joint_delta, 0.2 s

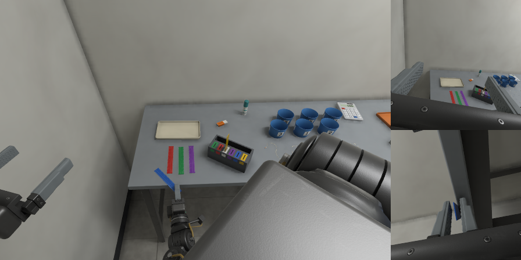R joints 0 -6 -17 53 65 23 -61, 460 -334 1, 77 -64 0, 0 0 -100, 16. L joints 38 13 -25 135 -61 -36 -102, 473 -33 478, 48 -87 -7, -88 -48 0, 110. Torso joints 940. Camera 106 -60 779, 48 -53 -70, -74 -68 0

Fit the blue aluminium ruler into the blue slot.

R499501500501500500500484 L500500500500500501500500
